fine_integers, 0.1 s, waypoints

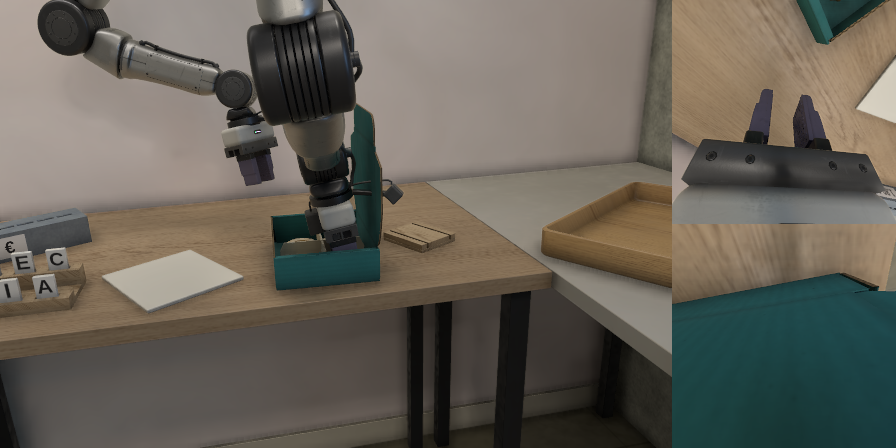R 205 -71 823, 17 -5 -98, -26 -96 0, 54. L 138 195 914, 11 -20 -97, -87 -49 0, 26. Base. Camera -139 -894 1181, 35 88 -32, 92 -39 -4
20532,-7094,82274,30792,-4147,2688,5448,13812,19464,91431,26028,-15137,2996,2647,0,0,0

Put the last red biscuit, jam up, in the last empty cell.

20592,-7135,82078,30801,-4176,2641,6448,13754,19526,91440,26022,-15134,2999,2647,-34,-7,-3
